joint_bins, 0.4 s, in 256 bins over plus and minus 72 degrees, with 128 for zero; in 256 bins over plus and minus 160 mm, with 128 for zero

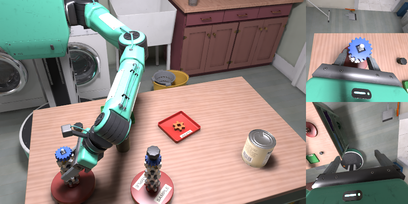R joints 138 29 -124 70 -50 99 -148, 636 -257 409, 0 0 -100, 0 -100 0, 110. L joints 90 28 -96 46 136 -78 96, 775 177 105, -7 -67 -74, -99 10 0, 62. Torso joints 466. Base. Camera 1256 330 737, -75 14 -65, 17 98 2

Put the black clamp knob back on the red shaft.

128 128 127 128 128 128 128 255 137 128 126 128 131 122 133 143 128 128 128 128
